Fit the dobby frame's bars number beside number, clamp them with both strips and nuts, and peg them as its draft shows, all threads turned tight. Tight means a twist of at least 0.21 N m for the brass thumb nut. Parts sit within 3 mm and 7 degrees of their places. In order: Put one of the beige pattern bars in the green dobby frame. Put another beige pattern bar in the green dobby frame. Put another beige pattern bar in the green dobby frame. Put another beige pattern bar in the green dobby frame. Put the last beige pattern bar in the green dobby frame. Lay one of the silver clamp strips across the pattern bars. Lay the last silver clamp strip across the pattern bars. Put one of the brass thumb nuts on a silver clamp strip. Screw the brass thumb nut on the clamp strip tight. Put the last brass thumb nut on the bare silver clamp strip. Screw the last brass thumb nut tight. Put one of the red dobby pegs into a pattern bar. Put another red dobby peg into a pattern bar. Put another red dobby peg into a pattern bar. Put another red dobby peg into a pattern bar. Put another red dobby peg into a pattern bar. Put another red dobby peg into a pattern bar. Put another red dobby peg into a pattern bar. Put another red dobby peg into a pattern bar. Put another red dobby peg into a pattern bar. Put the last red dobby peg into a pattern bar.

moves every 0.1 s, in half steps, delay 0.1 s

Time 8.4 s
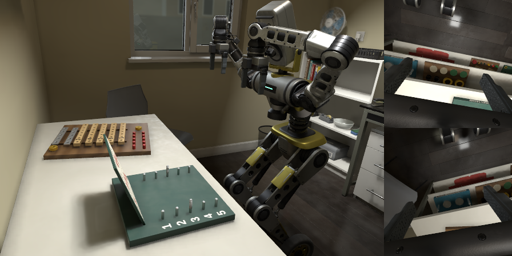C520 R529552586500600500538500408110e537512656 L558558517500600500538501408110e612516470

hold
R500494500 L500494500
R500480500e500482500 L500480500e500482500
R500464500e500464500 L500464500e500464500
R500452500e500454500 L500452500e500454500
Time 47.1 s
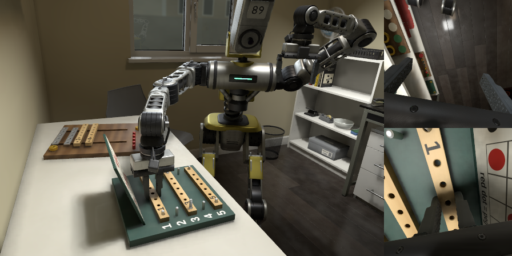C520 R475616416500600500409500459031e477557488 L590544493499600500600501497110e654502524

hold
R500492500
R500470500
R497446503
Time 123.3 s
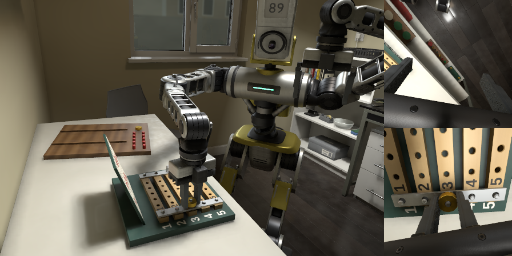C520 R502610402500600500584500554027e484551471 L585544431499600500590501457110e655507439

hold
hold
R500498500498476500500
R500498500498434500500
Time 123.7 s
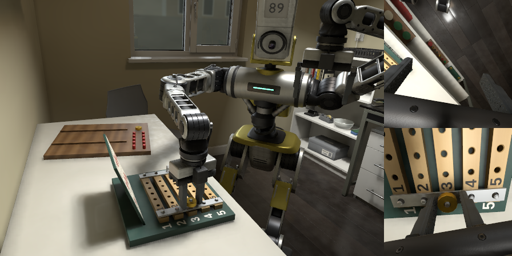C520 R503611402500600500581500559037e484551472 L585544431499600500590501457110e655507439

R498498500500404500500
R498500500500394500500
R500500500500392500500
R500500500500392500500
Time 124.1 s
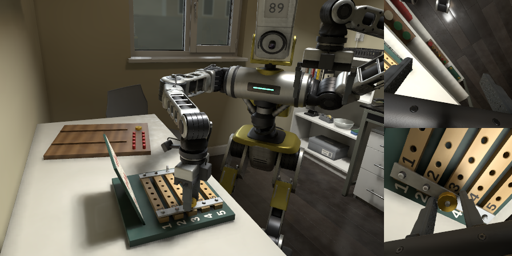C520 R503610402500600500530500595037e484551472 L585544431499600500590501457110e655507439

R500500500500392500500
R500500500500392500500
R500500500500392500500
R500500500500392500500
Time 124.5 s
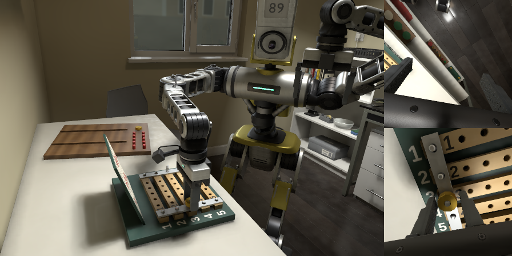C520 R502610402500600500445500583037e484551472 L585544431499600500590501457110e655507439

R500500500500392500500
R500500500500394500500
R500502498500394500500
R500502500500392500500
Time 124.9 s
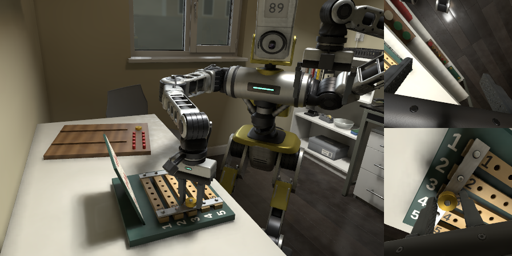C520 R503610402500600500405500530037e484552472 L585544431499600500590501457110e655507439

R500500500500392500500
R500500500500392500500
R500500500500392500500
R500500500500392500500
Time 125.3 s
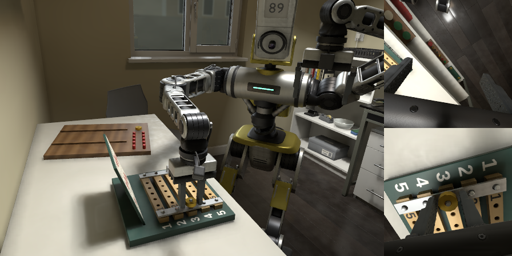C520 R503610402500600500417500445037e484552471 L585544431499600500590501457110e655507439

R500500500500392500500
R500500500500392500500
R500500500500394498500
R500500500500394498500
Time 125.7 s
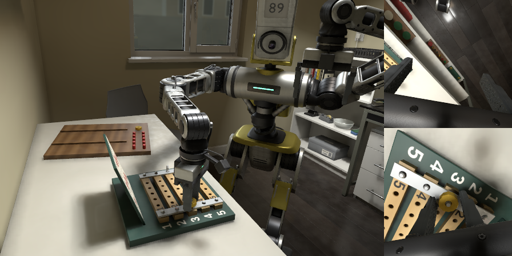C520 R503610402500600500480500402037e484552472 L585544431499600500590501457110e655507439

R500500500500392500500
R500500500500392500500
R500500500500392500500
R500500500500392500500
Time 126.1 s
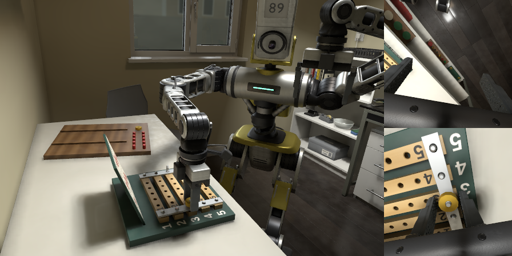C520 R503611402500600500555500417037e484553472 L585544431499600500590501457110e655507439

R500500500500392500500
R500500500500394500500
R500500500500416500500
R500500500500458500500
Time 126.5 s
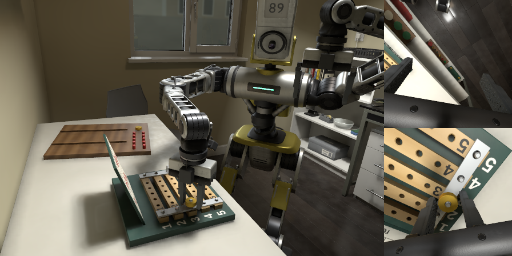C520 R503610402500600500597500474037e484553472 L585544431499600500590501457110e655507439

R500500500500488500500
hold
hold
R500500500500502500463
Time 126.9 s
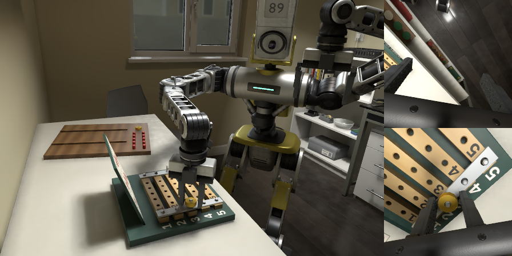C520 R503610402500600500598500479037e484553472 L585544431499600500590501457110e655507439

hold
R500500500500500500500
hold
R500500500500522500500
R500500500500564500500
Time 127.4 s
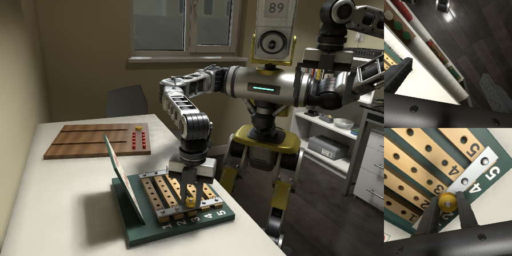C520 R503610402500600500597500478027e484553472 L585544431499600500590501457110e655507439

R500500500500596500500
R500500500500608500500
R500500500500608500500
R500500500500608500500
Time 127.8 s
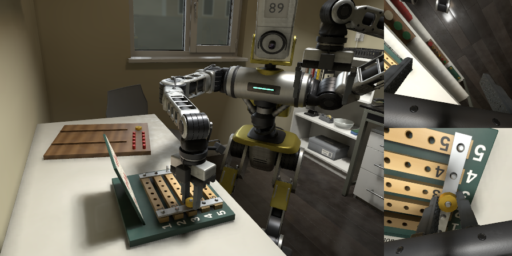C520 R503611402500600500569500428027e484553472 L585544431499600500590501457110e655507439

R500500500500608500500
R500500500500608500500
R500500502500608500500
R500500502500608500500
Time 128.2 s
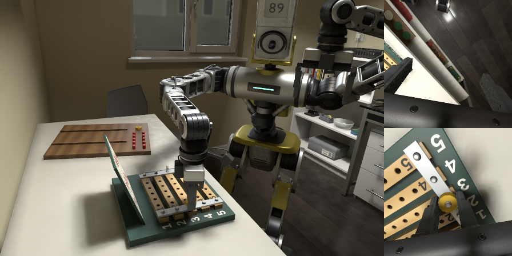C520 R503611402500600500498500400027e484553471 L585544431499600500590501457110e655507439

R500500502500608500500e500492500 Le500500500
R500500502500608500500
R500500502500608500500
R500500502500608500500
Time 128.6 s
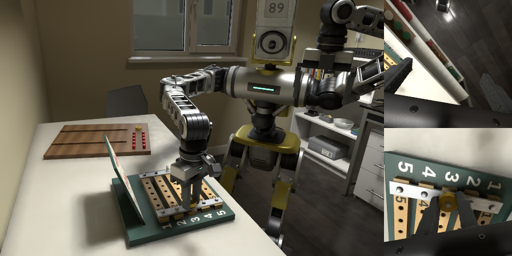C520 R503611402500600500421500439027e484552471 L585544431499600500590501457110e655507439

R500500502500608500500
R500500502500608500500
R500500502500608500500
R502500502500606500500
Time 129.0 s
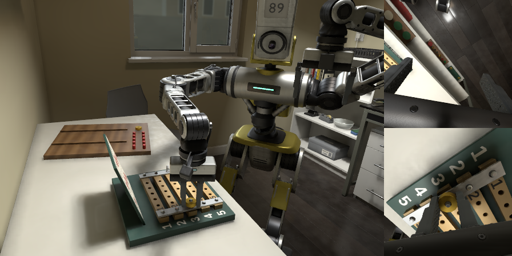C520 R503611402500600500400500503027e484552472 L585544431499600500590501457110e655507439

R502500502500606500500
R502500502500608500500
R502500502500608500500
R502500502500608500500
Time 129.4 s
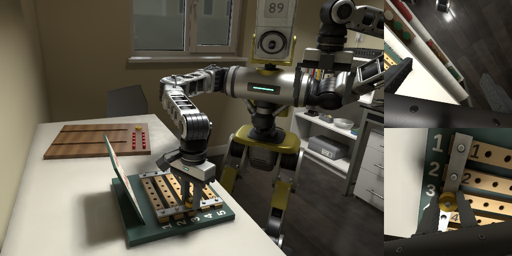C520 R502611402500600500431500572027e484551472 L585544431499600500590501457110e655507439

R502500502500608500500
R502500502500608500500
R502500500500608500500
R502500500500608500500
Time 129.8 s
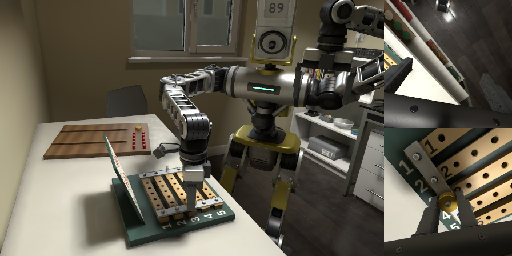C520 R502611402500600500503500600027e484551472 L585544431499600500590501457110e655507439

R502500500500606500500
R502500500500606500500
R502500500500584500500
R502500500500544500500
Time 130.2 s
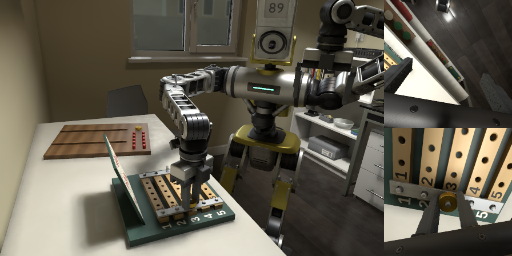C520 R502611402500600500578500563027e484551472 L585544431499600500590501457110e655507439

hold
hold
R502500500500498500510
hold
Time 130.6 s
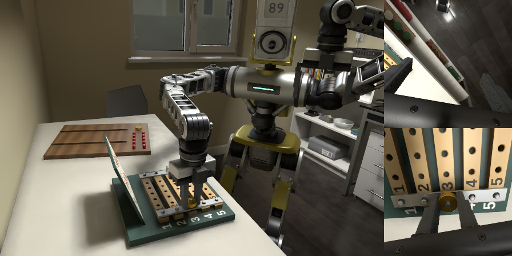C520 R502611402500600500584500554027e484551471 L585544431499600500590501457110e655507439

R500500500500500500500
hold
R498500500500492500500
R498500500500456500500
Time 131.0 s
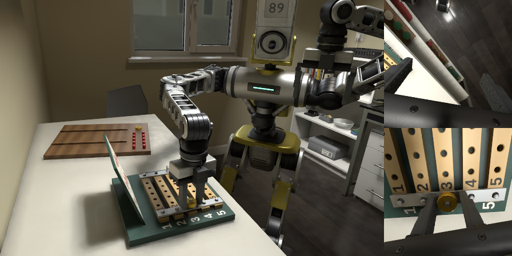C520 R503611402500600500584500554037e484551471 L585544431499600500590501457110e655507439

R500500500500418500500
R500500500500398500500
R500500500500392500500
R500500500500392500500
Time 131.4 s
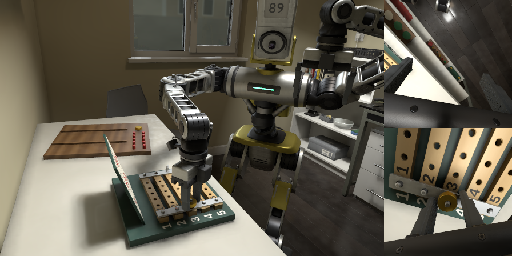C520 R503611402500600500548500588037e484551471 L585544431499600500590501457110e655507439

R500500500500392500500
R500500500500392500500
R500500500500392500500
R500500500500392500500
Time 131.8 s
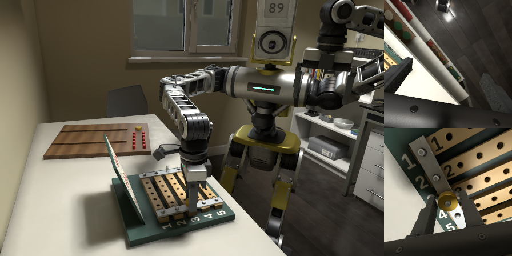C520 R503611402500600500462500593037e484552472 L585544431499600500590501457110e655507439

R500500500500392500500
R500500500500394500500
R500500500500394500500
R500500500500392500500
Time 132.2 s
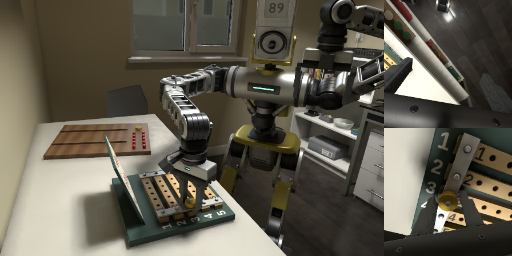C520 R503611402500600500412500548037e484552472 L585544431499600500590501457110e655507439

R500500500500392500500
R500500500500392500500
R500500500500392500500
R500500500500392500500
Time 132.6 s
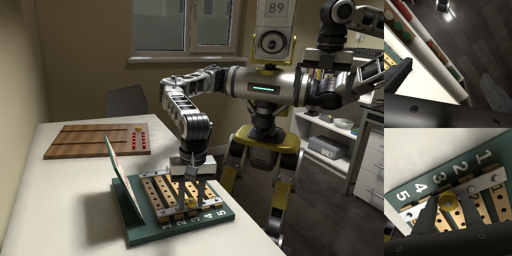C520 R503611402500600500407500462037e484552472 L585544431499600500590501457110e655507439

R500500500500392500500
R500500500500394500500
R500500500500394500500
R500500500500392500500
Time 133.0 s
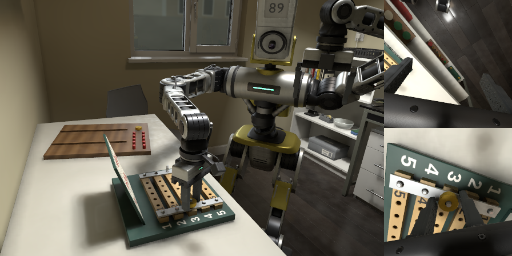C520 R503611402500600500452500412037e484552472 L585544431499600500590501457110e655507439

R500500500500392500500
R500500500500392500500
R500500500502400500500
R500500500502436500500
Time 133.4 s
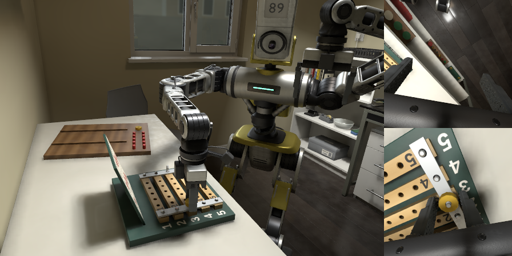C520 R503611402500600500528500404037e484553472 L585544431499600500590501457110e655507439

R500500500500476500500
hold
hold
R500500500500500500486
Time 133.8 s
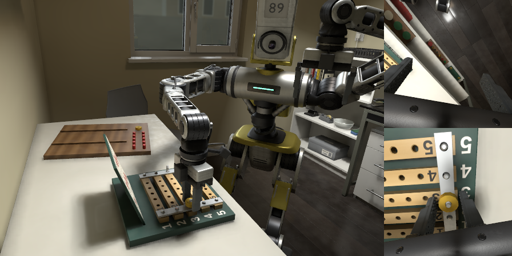C520 R503611402500600500554500416037e484553472 L585544431499600500590501457110e655507439

hold
hold
hold
R500500500500508500493
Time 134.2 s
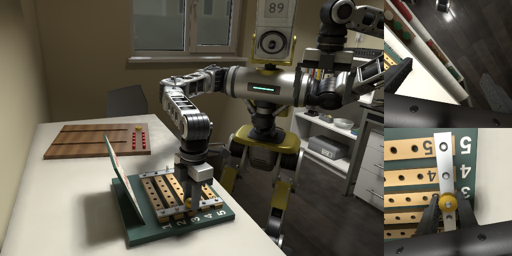C520 R503611402500600500554500416027e484553472 L585544431499600500590501457110e655507439

R500500500500546500504
R500500500500586500500
R498500500500606500500
R498500500500610500500
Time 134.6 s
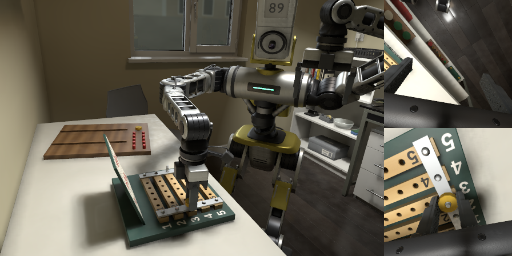C520 R503611402500600500506500400027e484553471 L585544431499600500590501457110e655507439

R498500500500612500500
R500500502500612500500
R500500502500612500500
R500500502500612500500
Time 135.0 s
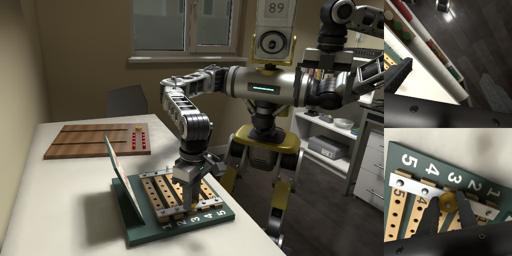C520 R503611402500600500431500427027e484553471 L585544431499600500590501457110e655507439

R500500502500612500500e498494500
R500500502500610500500
R500500502500610500500
R500500502500612500500
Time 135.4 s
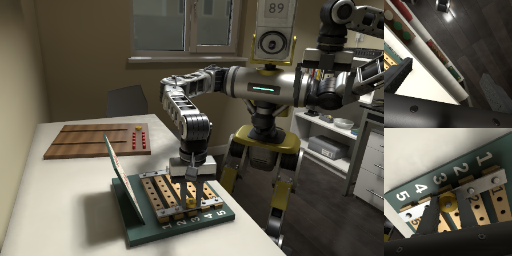C520 R503611402500600500401500489027e484552471 L585544431499600500590501457110e655507439

R500500502500612500500
R502500502500612500500
R502500502500612500500
R502500502500610500500
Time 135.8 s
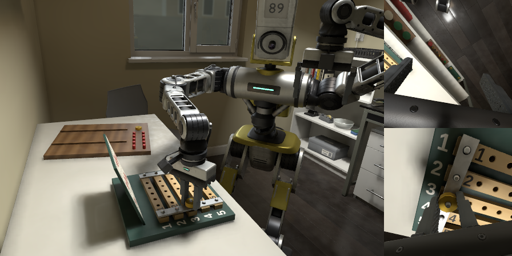C520 R502611402500600500424500565027e484552471 L585544431499600500590501457110e655507439

R502500502500610500500
R502500502500604500500
R502500500500568500500
R500500500500530500500
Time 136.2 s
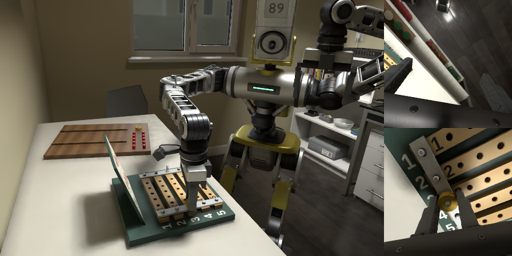C520 R503611402500600500490500600029e484551472 L585544431499600500590501457110e655507439

R500500500500508500490
hold
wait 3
R500500500500502500510
R500500500500502500508
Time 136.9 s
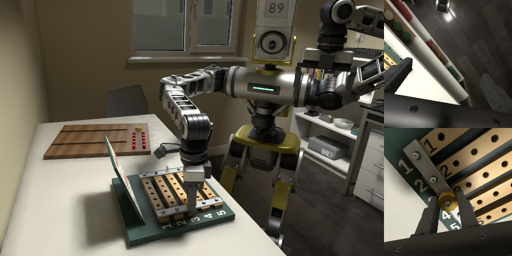C520 R503611402500600500493500600031e484551472 L585544431499600500590501457110e655507439

hold
hold
R500488502
R500464502
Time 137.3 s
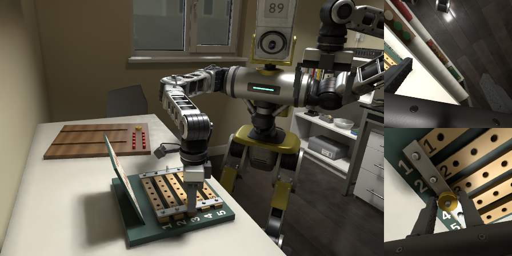C520 R503611402500600500494500600036e484551472 L585544431499600500590501457110e655507439

R490452520500492500500
R476462556500480500500
R461480586500472500500
R456494599500468498500
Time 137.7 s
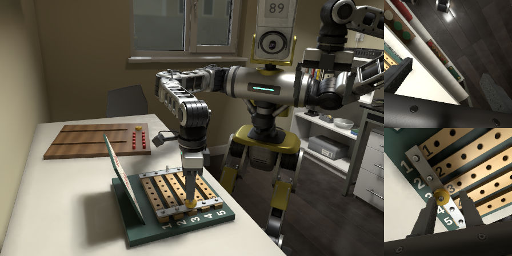C520 R499603410499600499485500599036e472547480 L585544431499600500590501457110e655507439

R457502603502464498500e420492585
R457504605502464500500
R457504605500464500500
R454506607500464500500
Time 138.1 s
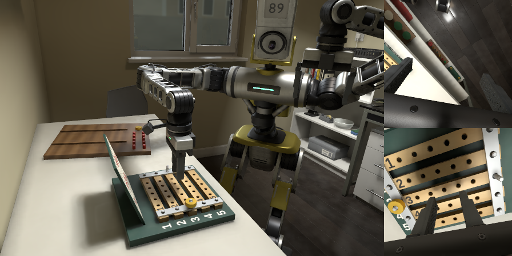C520 R491603428500600499464500593036e460546494 L585544431499600500590501457110e655507439

R455506605502464500500
R455504605502464500500
R455504605502464498500
R455504605502466498500
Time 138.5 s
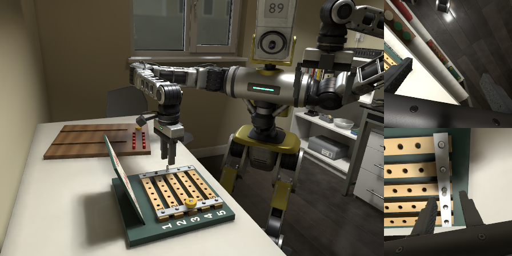C520 R480604453500600499438501579036e448547522 L585544431499600500590501457110e655507439

R455504605502466500500
R455504603502464500500
R457504603502464500500
R457506603500466500500
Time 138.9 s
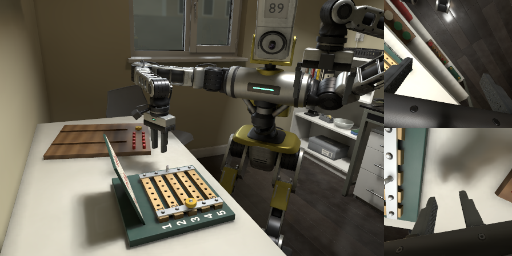C520 R472604473500600500422500563036e447549541 L585544431499600500590501457110e655507439

R455504605500466500500
R455504605502466500500
R455504603502464500500
R455504603502464500500e562514603
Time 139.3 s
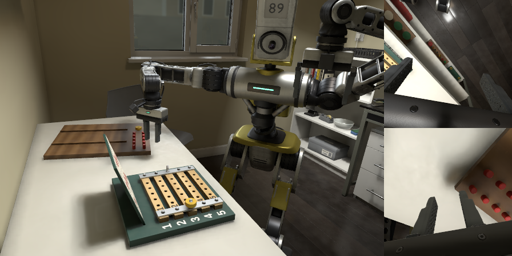C520 R462605498500600500408500539036e456552573 L585544431499600500590501457110e655507439

R455504603500464500500e569520597
R457504603500464500500
R457504605502466500500
R455504605502466500500
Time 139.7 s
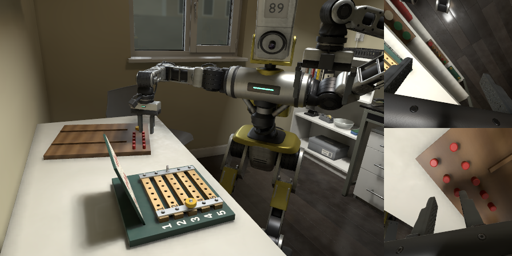C520 R452606520500600499401500514036e471556592 L585544431499600500590501457110e655507439

R455504603502464500500e569510552
R456504601500464500500e564512543
R462504590500468500500e551506529
R470502571502476500500e538500523
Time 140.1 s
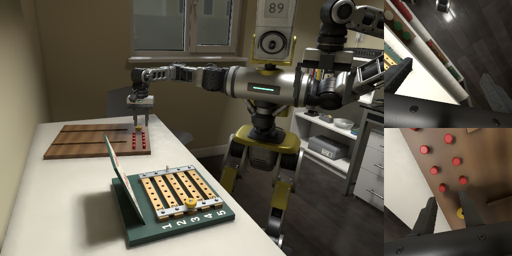C520 R443607541500600499401500489036e485557601 L585544431499600500590501457110e655507439

R482502543502484500500
R492500519
R497500503
hold
